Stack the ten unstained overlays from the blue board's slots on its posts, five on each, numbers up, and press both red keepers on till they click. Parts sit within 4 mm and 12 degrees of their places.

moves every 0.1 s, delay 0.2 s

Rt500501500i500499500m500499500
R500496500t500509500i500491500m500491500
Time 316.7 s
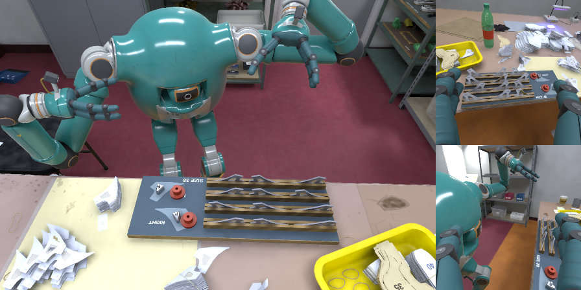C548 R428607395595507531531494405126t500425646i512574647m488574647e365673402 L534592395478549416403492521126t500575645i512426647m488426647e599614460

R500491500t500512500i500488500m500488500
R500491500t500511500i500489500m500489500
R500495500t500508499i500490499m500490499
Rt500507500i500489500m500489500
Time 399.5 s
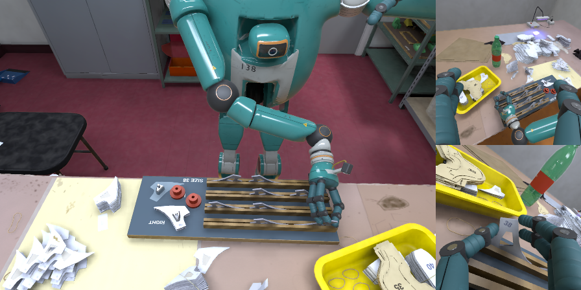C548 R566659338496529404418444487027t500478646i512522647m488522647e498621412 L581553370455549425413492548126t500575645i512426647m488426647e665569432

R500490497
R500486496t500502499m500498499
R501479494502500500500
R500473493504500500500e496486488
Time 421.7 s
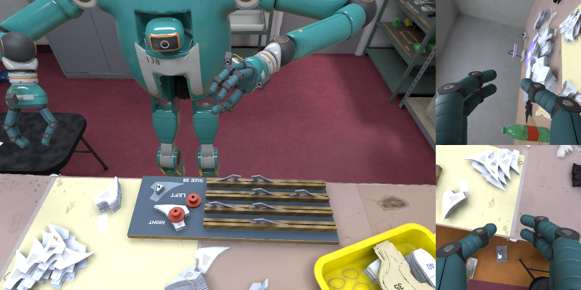C548 R374632381499585447403487481033t500474645i512525646m488525647e324604463 L497592367437507422485597521033t500526645i512475646m488475646e595581455

L529551502531477521500e501502504
L527548507527478518500e501501504
L525544509524480515500e501502504
L522538511521481513500e502501504
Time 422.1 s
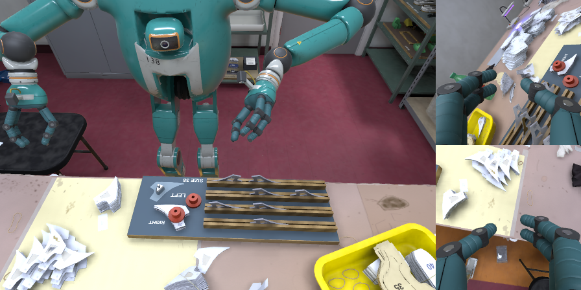C548 R374632381499585447403487481033t500474645i512525646m488525647e324604463 L511615366459531414444566550033t500526645i512475646m488475646e595582458

L519533512518483511500e501501503
L516526512514486508500e500500502
L513522511511488506500e501500502
L510517509508491505500e500500501
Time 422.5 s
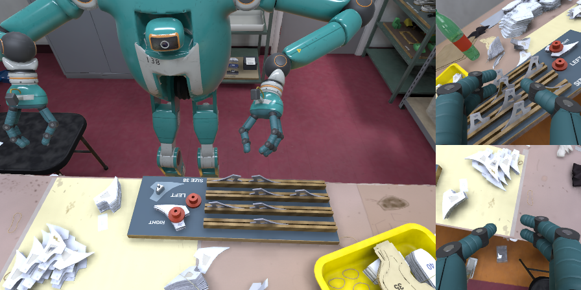C548 R374632381499585447403487481033t500474645i512525646m488525647e324604463 L521633371476551418419536546033t500526645i512475646m488475646e596583460

L506510505505494503500
L503505503503497501500
hold
L500500500
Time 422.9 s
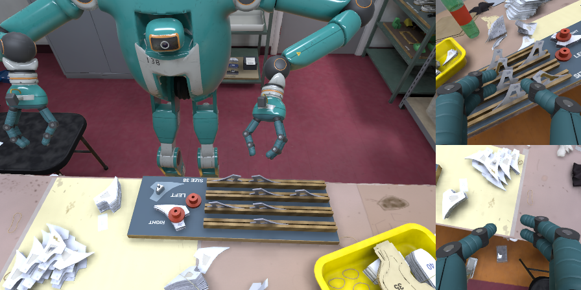C548 R374632381499585447403487481033t500474645i512525646m488525647e324604463 L524638374481557420413528541033t500526645i512475646m488475646e596584460

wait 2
L499500498498500499500
L498501497496499498500
L498503496493498496500
L497504494490498494500
